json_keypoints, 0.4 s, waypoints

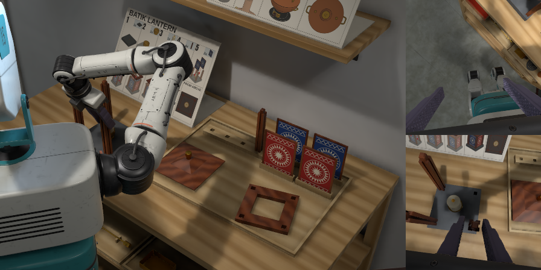R 513 -218 970, 26 -34 -90, -80 -60 0, 38. L 284 112 1211, 0 0 -100, 0 -100 0, 128. Base. Camera -885 -145 1991, 76 -21 -61, -25 -97 1
{"right": {"points": [481.8, -176.8, 1078.7, 536.0, -200.5, 970.4, 490.1, -235.2, 970.3]}, "left": {"points": [284.2, 111.7, 1331.1, 284.1, 37.6, 1211.1, 284.1, 185.6, 1211.0]}, "base": [0.0, 0.0, 0.000]}

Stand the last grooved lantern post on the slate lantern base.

{"right": {"points": [562.0, -292.1, 1130.4, 600.0, -342.6, 1024.4, 543.4, -352.9, 1024.6]}, "left": {"points": [284.1, 111.8, 1331.0, 284.0, 37.7, 1211.1, 284.0, 185.7, 1210.9]}, "base": [-0.2, 0.1, 0.000]}
